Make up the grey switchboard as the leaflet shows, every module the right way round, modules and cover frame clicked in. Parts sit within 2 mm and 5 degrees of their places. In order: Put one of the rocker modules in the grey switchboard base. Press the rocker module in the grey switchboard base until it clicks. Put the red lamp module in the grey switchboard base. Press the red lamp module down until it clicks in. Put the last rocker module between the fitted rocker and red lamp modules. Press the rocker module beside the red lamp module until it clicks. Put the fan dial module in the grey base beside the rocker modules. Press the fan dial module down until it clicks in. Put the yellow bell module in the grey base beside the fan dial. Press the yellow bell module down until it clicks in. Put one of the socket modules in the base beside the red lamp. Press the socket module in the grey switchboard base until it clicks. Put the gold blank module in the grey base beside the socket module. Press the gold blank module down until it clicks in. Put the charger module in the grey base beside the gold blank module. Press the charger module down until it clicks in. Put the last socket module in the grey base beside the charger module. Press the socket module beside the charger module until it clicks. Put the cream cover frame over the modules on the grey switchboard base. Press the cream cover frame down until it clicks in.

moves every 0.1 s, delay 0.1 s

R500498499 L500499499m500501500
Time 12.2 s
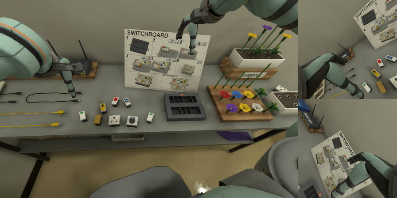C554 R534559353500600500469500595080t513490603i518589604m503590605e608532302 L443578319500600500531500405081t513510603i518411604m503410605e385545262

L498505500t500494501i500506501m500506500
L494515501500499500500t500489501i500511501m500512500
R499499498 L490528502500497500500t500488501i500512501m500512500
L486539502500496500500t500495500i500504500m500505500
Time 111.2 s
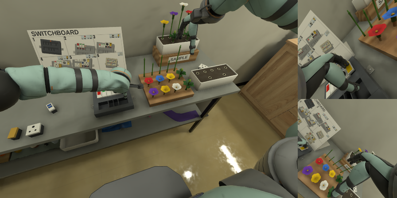C554 R534559352500600500469500595080t513490603i518589604m503590605e608532302 L474625351500600501530501405058t513496605i518426605m503426605e424551288

L500512499
L500515499
L499517498m501500502
L499513498
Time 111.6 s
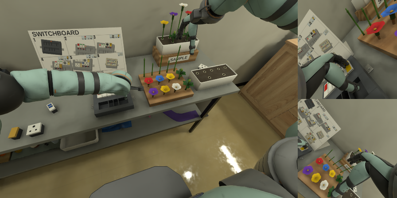C554 R534559353500600500469500595080t513490603i518589604m503590605e608532303 L473628352499600503530503405058t513496605i517425605m503425604e425554289

hold
Li500501501
Lm502500503
L500511499
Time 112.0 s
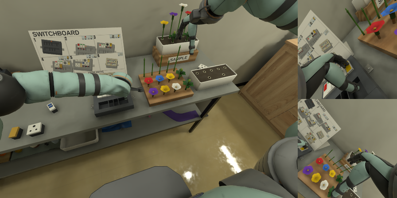C554 R534559353500600500469500595080t513490603i518589604m503590605e608532304 L473628352499600504530505405059t513496605i518425605m503425604e424554289

L499504499498500499500m502500503
L498496498500501500500
L494488495
L487482491
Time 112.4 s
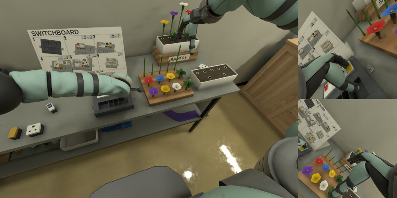C554 R534560353500600499469501595080t513490603i518589604m503590605e608532301 L472625350498600505529506405058t513496605i518426606m505425607e422552287

L473483483499499499500m499500499e473483491
L460488477499499499500m499500498e463485485
L454494475e460490481
L453498475498499500500e461493478
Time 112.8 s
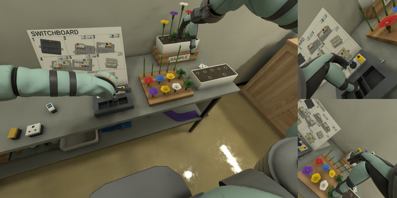C554 R534559352500600500469500595080t513490603i518589604m503590605e608532302 L460621343499600505530505405058t513496605i518426606m504425606e412547283

L453501476e462495475
L453501476499499500500e465495473
L453501475499499500500
L454502474
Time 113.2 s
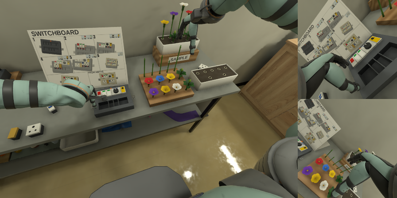C554 R534559353500600500469500595080t513490603i518589604m503590605e608532301 L440621333500600504532503405058t513496605i518426606m504425605e395544272

L454502475499499500500
L453502475
L453502476499499500500e477494464
L454501476499499500500e480492463
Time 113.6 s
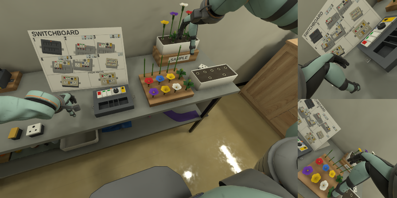C554 R534559353500600500469500595080t513490603i518589604m503590605e609532302 L419623322500600503532503405058t513496605i518426606m504425605e381542256

L455500476499499500500e483493463
L455500475499499500500
L455500475499499500500
L457498476499499500500
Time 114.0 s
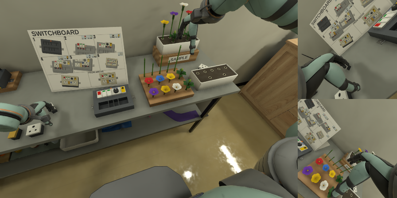C554 R534559353500600500469500595080t513490603i518589604m503590605e609532302 L396623310500600501534501406058t513496605i518426606m504425605e372538234

L462498479
L469500483
L481503489
L492506494
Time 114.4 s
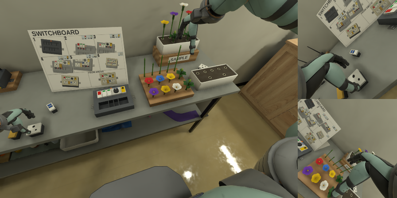C554 R534559353500600500469500595080t513490603i518589604m503590605e609532302 L384623303500600501534501406058t513496605i518426606m504425605e370537224

L497505498
hold
hold
hold
hold
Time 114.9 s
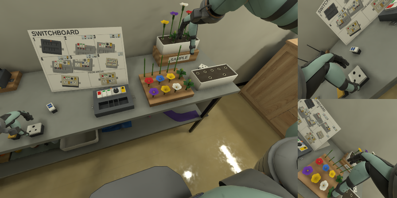C554 R534559353500600500469500595080t513490603i518589604m503590605e609532302 L382625302500600501534501406058t513496605i518426606m504425605e370538223

hold
L501499499
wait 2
L501504499499499500500
L502509500
L502512500
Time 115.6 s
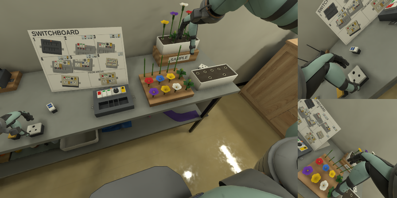C554 R534559353500600500469500595080t513490603i518589604m503590605e608532302 L382626302500600500535500406058t513496605i518426606m504425605e370538224

L501513500t500498500i500501500m500503500e501507511
L500510499i500499500m500501500
L501506499t500491500i500504500m500503500
Lt500497500i500503500
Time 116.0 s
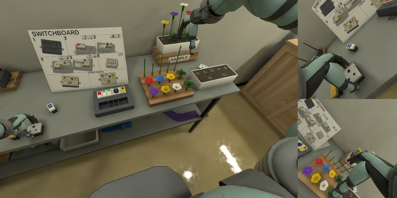C554 R534559353500600500469500595080t513490603i518589604m503590605e609532302 L383632303500600500535500406056t513495605i518426606m504427605e370541227

Lt500494500m500503500
L500499499t500502500m500501500
Lt500496500i500503500m500505500
hold
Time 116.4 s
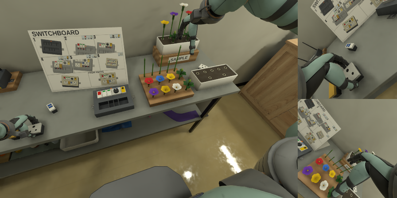C554 R534559353500600500469500595080t513490603i518589604m503590605e609532302 L383633303500600500535500406048t513490605i518429606m504430605e370542228

Li500503500m500505500
Lt499500500i500504500m500502500
Lt500501500i500505500m499500500
Li500505500
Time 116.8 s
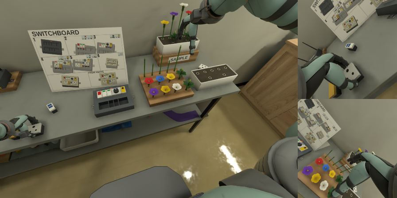C554 R534559353500600500469500595080t513490603i518589604m503590605e609532302 L383633303500600500535500406043t513489605i518433606m504433605e370542228

Lt500495499i500502499m500502499
Lt501486498i500506499m500505499
Lt501478496i500511498m500507499
Li500513498
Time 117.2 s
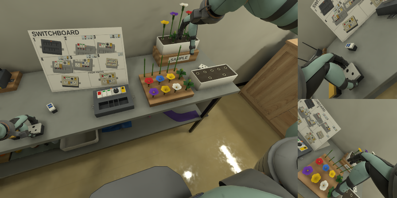C554 R534559353500600500469500595080t513490603i518589604m503590605e609532302 L383633303500600500535500406040t513487604i518434605m503434605e370542228

L501496499t501479495i499514497m500508498
L501492499
L500487499
L500482499t502479496
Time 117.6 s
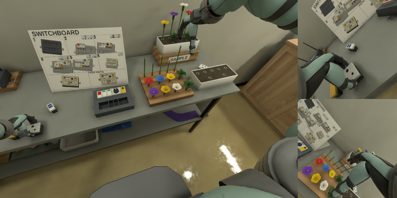C554 R534559353500600500469500595080t513490603i518589604m503590605e609532302 L383632303500600500535500406040t513487604i517435605m503434605e370541227

L501484499
hold
L501497499
hold
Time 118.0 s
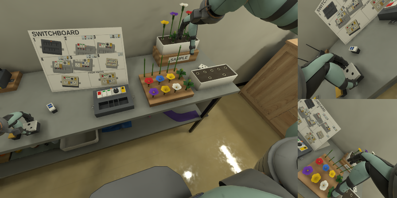C554 R534560353500600500469500595080t513490603i518589604m503590605e608532302 L383627303500600500535500406040t513487604i517435605m503434605e370538225

hold
L511497505500500501500
L524496511
L535495516499500502500
L544493520499501502500e509503537
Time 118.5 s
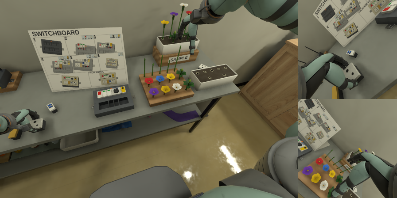C554 R534559353500600500469500595080t513490603i518589604m503590605e609532302 L390626306499600499535500406040t513487604i517435605m503434605e370539229

L548492522499502502500e513501542
L549493522499502502500e516503543
L550493522500501503500e521503546
L549492521500501503500
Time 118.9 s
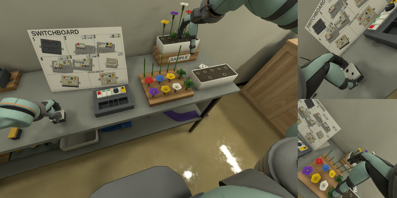C554 R534559352500600500469500595080t513490603i518589604m503590605e609532302 L413623317495600498533500406040t513487604i517435605m503435605e378539250

L548492521499502502500
L549493522499502502500
L549494522500501502500
L547496521500501502500e538502536
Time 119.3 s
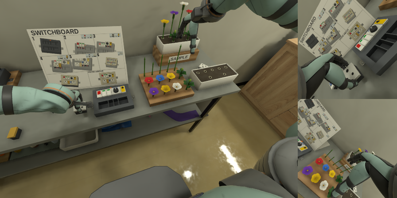C554 R534559352500600500469500595080t513490603i518589604m503590605e608532301 L432621326491600496531499405040t513487604i517435605m503435605e387540264

L543497518e537502530
L535500515500501501500
L521504509
L509507503
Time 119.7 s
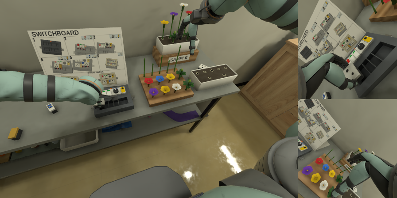C554 R534560353500600500469500595080t513490603i518589604m503590605e608532302 L449621334489599496530499405040t513487604i517435605m503435605e402542278

L503505500
L500502499
hold
Lt500479496
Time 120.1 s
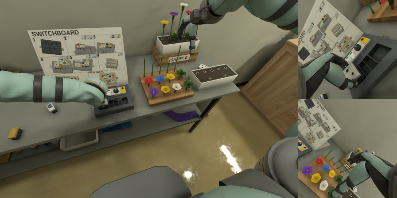C554 R534560353500600500469500595080t513490603i518589604m503590605e608532302 L450624335489599496530500405040t513487604i517435605m503435605e405544280

L500498499
hold
hold
hold
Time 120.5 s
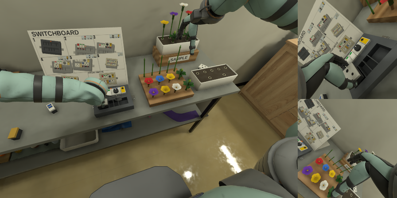C554 R534560353500600500469500595080t513490603i518589604m503590605e608532302 L450624335489599496530500405040t512487605i517435605m503434605e405544280

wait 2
L499499498
L498499498
hold
Lt502478495i500513498
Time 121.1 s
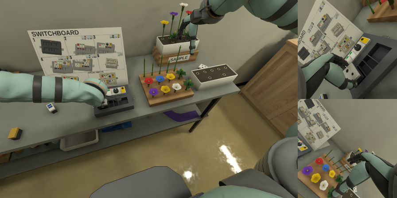C554 R534560353500600500469500595080t513490603i518589604m503590605e608532302 L450624335489599496530500405040t512487605i517435605m503434605e405544279

hold
hold
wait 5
L500499498
L501500498501499500500
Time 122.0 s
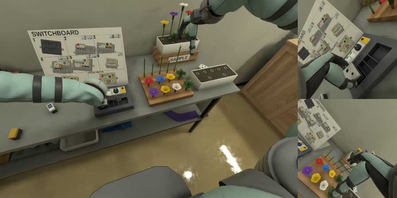C554 R534560353500600500469500595080t513490603i518589604m503590605e608532302 L450624335489599496530500405040t512487604i517435605m503434605e405544280

L500501498
L500501499
L501501500
L502500500
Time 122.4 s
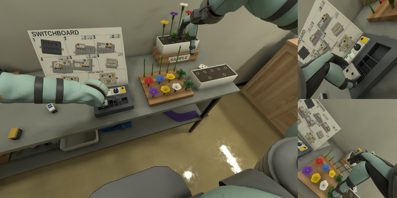C554 R534560353500600500469500595080t513490603i518589604m503590605e608532302 L450625335489599497531500405040t512487604i517435605m503434605e405545280

L500501499501500497500t503479496
L498502498502500495500
L497503497502500495500
L497504498501500495500
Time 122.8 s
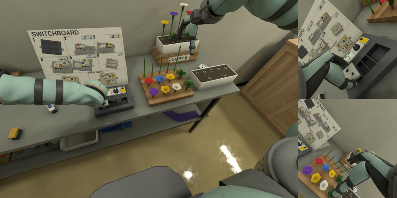C554 R534560353500600500469500595080t513490603i518589604m503590605e608532302 L451626335493600498531500405040t512487604i517435605m503434605e404547279

L498503499501500496500
L499502499
L499503498501500499500
L500503498
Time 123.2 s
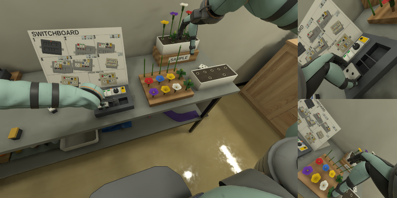C554 R534560353500600500469500595080t513490603i518589604m503590605e608532302 L450628335498600499531500405040t513487605i517435605m503434605e402549278

L500502499
hold
hold
L500498499t501483497i500511498m501507499
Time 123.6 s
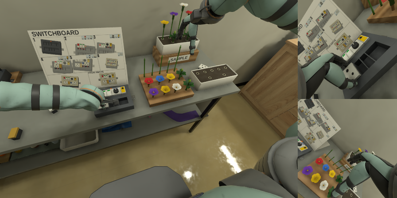C554 R534560353500600500469500595080t513490603i518589604m503590605e608532302 L450630335499600500531500405040t513487605i517435605m503434605e402550278

L500497499t500493500i500504500m500503500
Lt500501500i500499500m500499500
Lt500501500
Lt500501500i500498500m500498500
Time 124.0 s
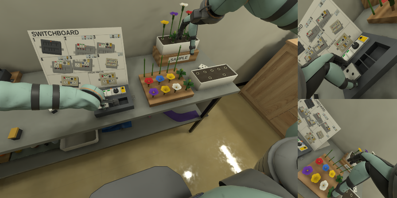C554 R534560353500600500469500595080t513490603i518589604m503590605e608532302 L450629334499600500531500405043t513489605i518433605m503433605e402550277

L500497499t500502500i500498500m500498500
L500492498t500505500i500495500m500495500
L500487495t500507500i500493500m500493500
L501490490m500495500
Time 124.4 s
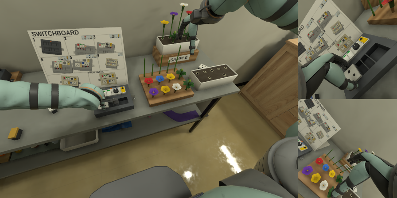C554 R534560353500600500469500595080t513490603i518589604m503590605e608532302 L450627334499600500531500405050t513492605i518430606m503429605e401549277

L503495484
L505498481500500499500e498497499
L505500482e500498500
L503503488
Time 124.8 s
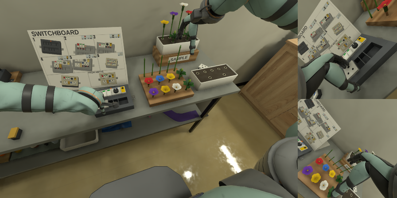C554 R534559353500600500469500595080t513490603i518589604m503590605e608532302 L453626327499600500531500405058t513497605i518425605m503426605e400546276

L501506495t500499500
L500507498
L499508499
L499512499m501499501
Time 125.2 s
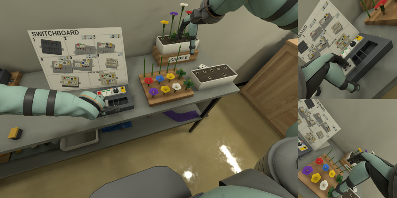C554 R534559353500600500469500595080t513490603i518589604m503590605e608532302 L453627326499600501531501405058t513496605i518426605m503426605e400548277

L499514499
L499514499
hold
Lm501498502
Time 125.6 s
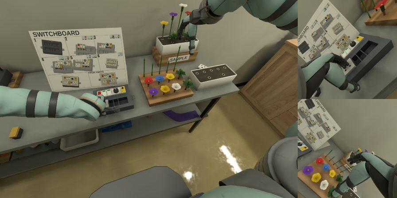C553 R534560354500600500469500595080t513490603i518589604m503590605e608532304 L452628328498600504531504405057t513496605i517426605m503426604e400549278

Lm502498502
L499511499
L499504499497500499500m502497502
L498496498500500500500
L489492497i500499500
